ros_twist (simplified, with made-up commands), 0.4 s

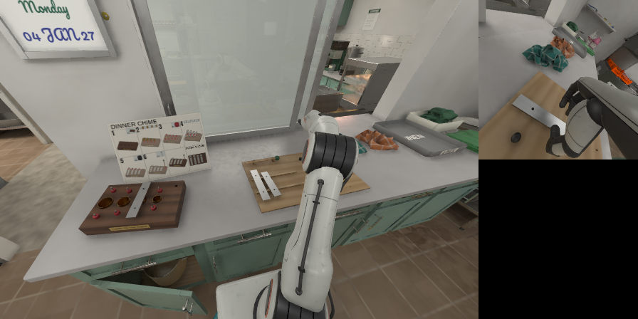R 632 -470 977, -1 0 -100, 3 -100 0, 30, tips 23 31 156, 23 102 157, 9 62 106, -14 57 94, -30 56 85. Base. Camera 26 136 1563, 75 -16 -64, -21 -98 0

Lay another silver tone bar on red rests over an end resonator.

twist: {linear: {x: 0.000, y: -0.008, z: -0.049}, angular: {x: 0.00, y: 0.01, z: 0.00}}
gripper: {position: 0.029}
thumb: {thumb_x: 0.000, thumb_y: 0.000, thumb_z: 0.000}
index: {index_x: 0.000, index_y: 0.000, index_z: 0.000}
middle: {middle_x: 0.000, middle_y: 0.000, middle_z: 0.000}
ring: {ring_x: 0.000, ring_y: 0.000, ring_z: 0.000}
little: {little_x: 0.000, little_y: 0.000, little_z: 0.000}
cmd_vel: {linear: {x: 0.000, y: 0.000}, angular: {z: 0.000}}
